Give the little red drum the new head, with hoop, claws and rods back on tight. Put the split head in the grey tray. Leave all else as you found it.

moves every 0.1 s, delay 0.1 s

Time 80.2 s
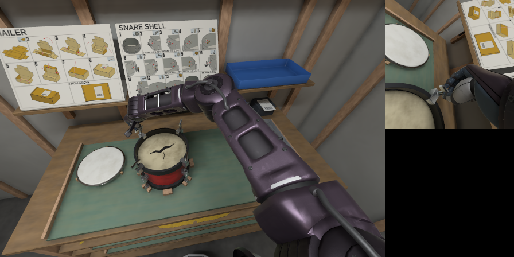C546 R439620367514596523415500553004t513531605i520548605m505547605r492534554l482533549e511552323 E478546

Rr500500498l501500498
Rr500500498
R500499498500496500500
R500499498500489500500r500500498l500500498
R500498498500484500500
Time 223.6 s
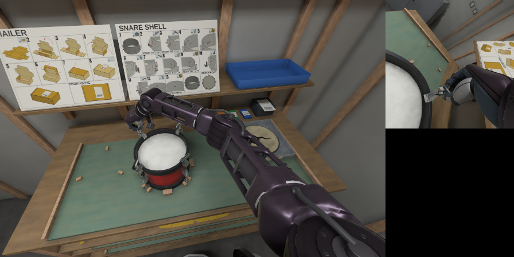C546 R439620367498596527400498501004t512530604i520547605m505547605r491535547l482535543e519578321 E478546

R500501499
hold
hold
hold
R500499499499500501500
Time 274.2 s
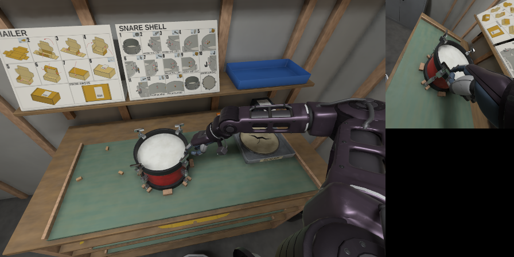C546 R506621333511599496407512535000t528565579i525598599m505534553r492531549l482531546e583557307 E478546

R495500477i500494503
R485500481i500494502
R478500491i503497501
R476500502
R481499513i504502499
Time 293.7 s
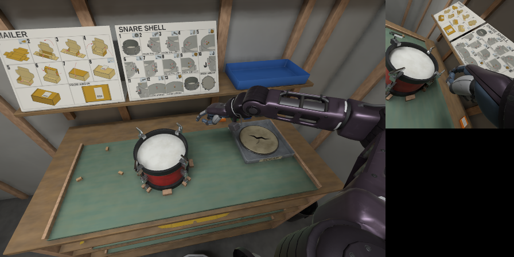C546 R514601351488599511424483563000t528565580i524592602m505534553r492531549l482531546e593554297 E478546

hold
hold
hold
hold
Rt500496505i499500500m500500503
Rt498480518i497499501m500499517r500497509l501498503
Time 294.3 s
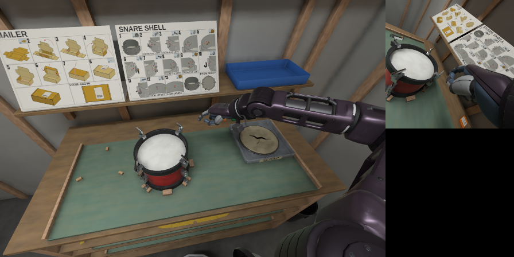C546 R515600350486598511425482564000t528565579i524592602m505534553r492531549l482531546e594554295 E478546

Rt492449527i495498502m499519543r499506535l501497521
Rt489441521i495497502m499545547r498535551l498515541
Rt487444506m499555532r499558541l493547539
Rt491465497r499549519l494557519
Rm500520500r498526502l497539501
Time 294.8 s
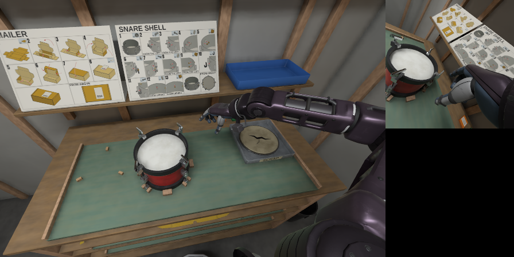C546 R515600350486598511425482564060t518507607i518589604m503570605r492559601l479544587e594554295 E478546

Rr499512498l500519494
hold
Rr500505499
Rr500502500l500502499
hold
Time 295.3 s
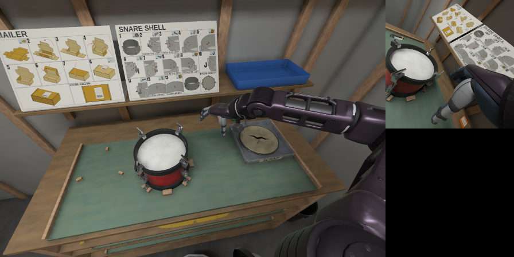C546 R515600350486598511425482564081t513489603i518589604m503590605r490589602l477587586e594554295 E478546

hold
hold
hold
hold
hold
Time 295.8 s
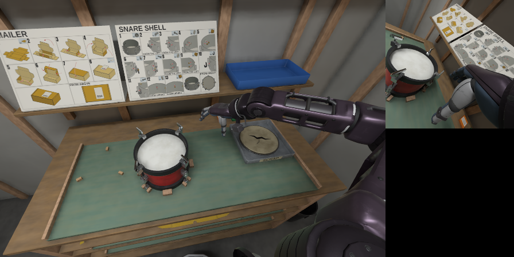C546 R515600350486598511425482564081t513489603i518589604m503590605r490590602l476588585e594554295 E478546

hold
hold
hold
hold
hold
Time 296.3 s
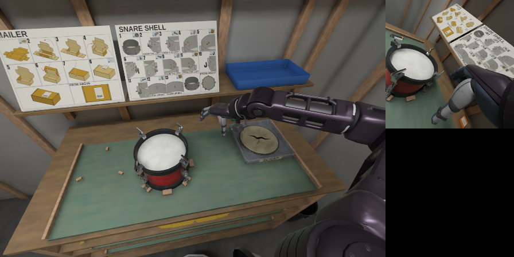C546 R515600350486598511425482564081t513489603i518589604m503590605r490590602l476588585e594554295 E478546

done
